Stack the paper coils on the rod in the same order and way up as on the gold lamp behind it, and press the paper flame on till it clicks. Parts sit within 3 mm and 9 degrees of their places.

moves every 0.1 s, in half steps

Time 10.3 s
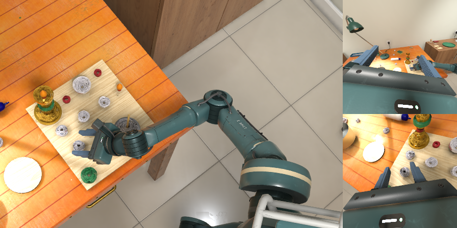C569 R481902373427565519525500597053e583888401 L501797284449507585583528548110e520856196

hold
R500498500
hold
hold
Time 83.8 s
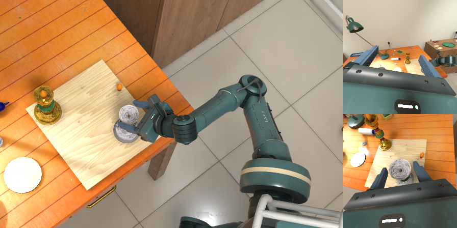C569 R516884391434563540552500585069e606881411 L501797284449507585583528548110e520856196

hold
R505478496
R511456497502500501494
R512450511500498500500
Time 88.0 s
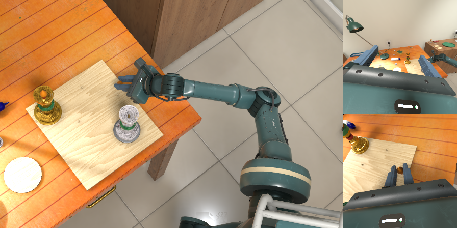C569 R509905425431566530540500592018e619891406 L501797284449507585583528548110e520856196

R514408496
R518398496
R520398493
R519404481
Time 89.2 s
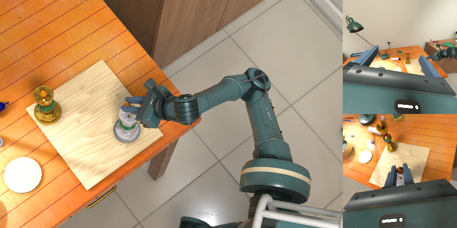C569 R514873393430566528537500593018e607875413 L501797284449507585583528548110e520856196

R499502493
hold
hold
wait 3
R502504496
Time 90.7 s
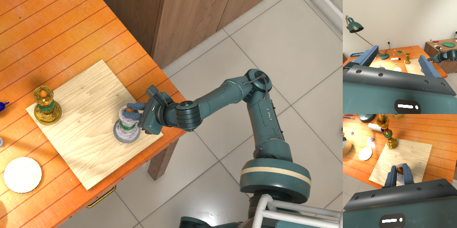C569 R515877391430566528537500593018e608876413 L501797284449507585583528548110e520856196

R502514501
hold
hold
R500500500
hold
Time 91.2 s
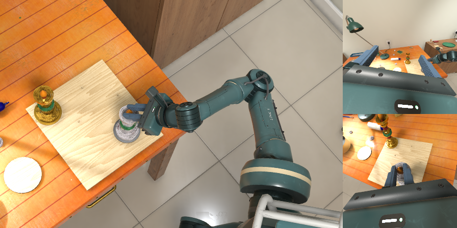C569 R516878391430566528537500593018e610876413 L501797284449507585583528548110e520856196

R500502500498500499490
R500506500
R500512500
R500516500
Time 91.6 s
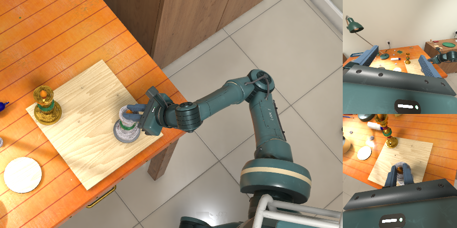C569 R516879391430566528537500593017e610876413 L501797284449507586583528548110e520856196

R500520500
R500524500
R500530500
hold
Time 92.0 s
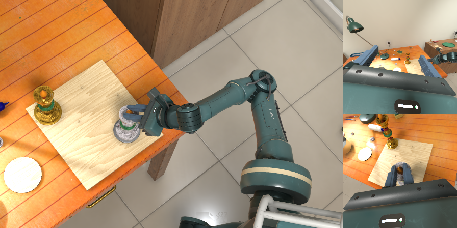C569 R516879391428564528537500593017e612876413 L502797283449507586583528548110e520856196

hold
hold
R498522499
R500512500
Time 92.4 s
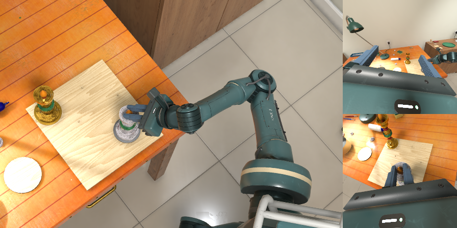C569 R516879391429564528537500593017e611876413 L501797284449507585583528548110e520856196

R500502500
R500494500
hold
R500494500
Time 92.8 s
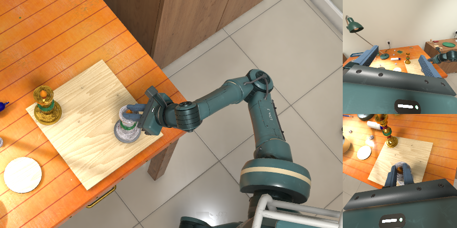C569 R516879391431567527537500593017e609876413 L501797284449507585583528548110e520856196

hold
R500496500
hold
R500502500
R500506500502500501516
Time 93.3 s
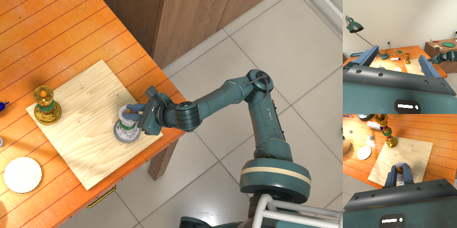C569 R515879391431566527537500593017e609876413 L501797284449507586583528548110e520856196

hold
hold
hold
R503498499
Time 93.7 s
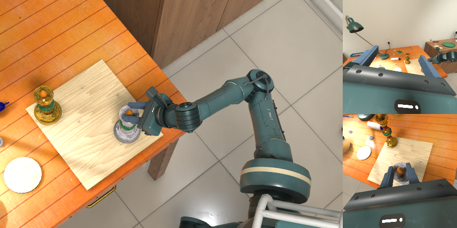C569 R515879391430566528537500593033e610876413 L501797284449507585583528548110e520856196

R512484495
R526468489500500500507
R544458483
R557458479498500499514e519476508
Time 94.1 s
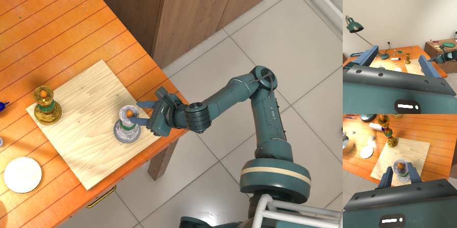C569 R523872388430566528537500593045e611873414 L501797284449507585583528548110e520856196

R565462476e524482506
R548476483
R520492493
hold
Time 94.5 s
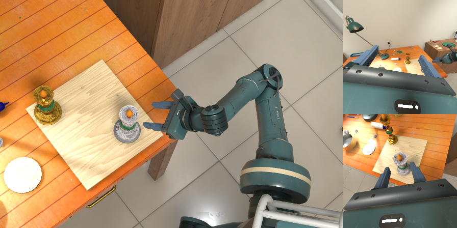C569 R531868385430566527537500593054e615870415 L501797284449507586583528548110e520856196

hold
R500500500
hold
hold
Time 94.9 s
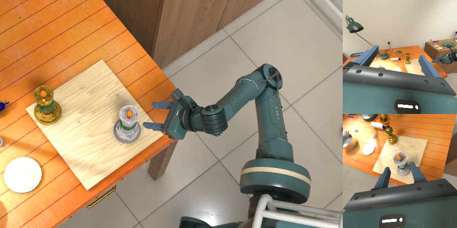C569 R531868385430566527537500593054e615870415 L501797284449507585583528548110e520856196

hold
hold
hold
hold
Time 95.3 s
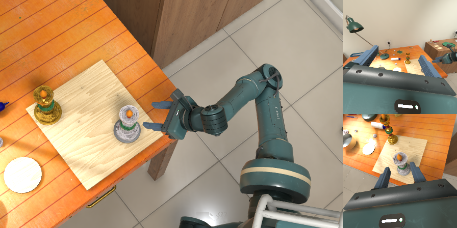C569 R531868385430566527537500593054e615870415 L501797284449507585583528548110e520856196

done
